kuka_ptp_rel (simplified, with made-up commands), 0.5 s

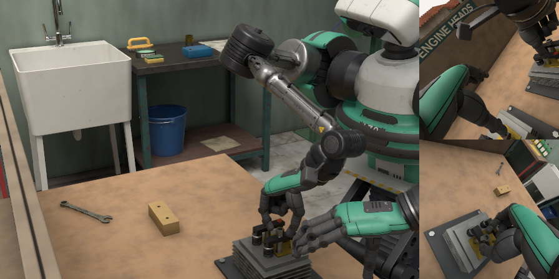R joints 120 0 -111 92 97 -104 158, 442 17 914, 0 0 -100, 30 -96 0, 13, tips 15 26 124, 15 67 125, 7 41 71, -10 41 62, -21 39 58. L joints 28 35 3 119 72 -81 -25, 503 189 965, 24 -26 -94, -57 75 -35, 96, tips 15 12 123, 21 -106 124, 4 -106 125, -13 -107 122, -28 -104 102. Torso joints 206. Base. Camera 1060 577 1441, -58 -72 -38, -78 63 -2

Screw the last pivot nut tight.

R: PTP_REL {A1 5.79, A2 14.59, A3 -2.61, A4 23.10, A5 -23.41, A6 22.95, A7 -37.41}
R: GRIP(12.6)
R: SET_middle({middle_x -0.4, middle_y 1.4, middle_z 2.2})
R: SET_ring({ring_x 0.1, ring_y 0.2, ring_z 2.8})
R: SET_little({little_x -0.6, little_y 0.1, little_z 1.1})
L: PTP_REL {A1 0.26, A2 0.03, A3 -0.05, A4 -0.09, A5 0.05, A6 -0.09, A7 0.08}
SET_torso({t1 -1.0})
